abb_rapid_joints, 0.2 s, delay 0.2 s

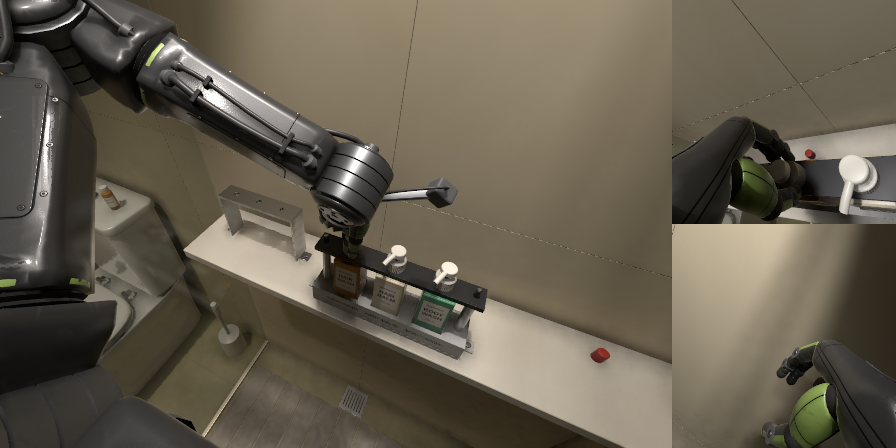R joints 147 17 -66 42 81 -107 19, 435 -167 691, 26 5 -96, 95 16 26, 52, tips 15 13 124, 24 81 126, 6 80 125, -10 40 66, -21 39 59. L joints 129 34 -124 129 75 -79 119, 419 154 168, 0 0 -100, -90 -45 0, 23, tips 15 -27 125, 24 -65 126, 6 -64 125, -10 -40 60, -21 -39 54. Torso joints 440. Base. Head 25 44. Camera 96 34 538, 66 30 -69, 42 -91 0
T_ROB_R: MoveAbsJ [147.1,17.4,-66.1,42.1,81.4,-107.3,19.3], vmax, fine, tool0;
T_ROB_R: g_MoveTo 52.3;
T_ROB_R: Set_thumb [14.7,13.2,124.2];
T_ROB_R: Set_index [23.9,80.8,125.8];
T_ROB_R: Set_middle [6.4,80.3,125.4];
T_ROB_R: Set_ring [-10.0,40.4,66.2];
T_ROB_R: Set_little [-21.2,39.3,59.4];
T_ROB_L: MoveAbsJ [129.1,33.5,-123.6,129.4,75.1,-79.4,119.5], vmax, fine, tool0;
T_ROB_L: g_MoveTo 23.2;
T_ROB_L: Set_thumb [15.0,-26.7,124.5];
T_ROB_L: Set_index [23.5,-65.3,125.8];
T_ROB_L: Set_middle [6.0,-64.5,125.0];
T_ROB_L: Set_ring [-9.5,-40.1,60.1];
T_ROB_L: Set_little [-21.0,-39.3,54.3];
Set_torso [439.9];
Set_base [0.0,0.0,0.0];
Set_head [24.7,43.6];

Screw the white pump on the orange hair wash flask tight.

T_ROB_R: MoveAbsJ [147.3,17.0,-66.2,41.1,81.3,-107.2,18.8], vmax, fine, tool0;
T_ROB_R: g_MoveTo 52.4;
T_ROB_R: Set_thumb [14.8,13.3,124.2];
T_ROB_R: Set_middle [6.4,80.7,125.3];
T_ROB_R: Set_little [-21.7,39.4,59.0];
T_ROB_L: MoveAbsJ [130.8,51.4,-127.8,131.2,70.8,-51.7,66.8], vmax, fine, tool0;
T_ROB_L: g_MoveTo 8.6;
T_ROB_L: Set_thumb [16.0,-41.9,120.6];
T_ROB_L: Set_index [22.1,-56.4,123.6];
T_ROB_L: Set_middle [5.6,-59.7,123.5];
T_ROB_L: Set_ring [-9.5,-41.1,57.1];
T_ROB_L: Set_little [-21.0,-40.4,52.3];
Set_torso [438.6];
Set_base [0.1,-0.1,0.0];
Set_head [24.6,43.7];
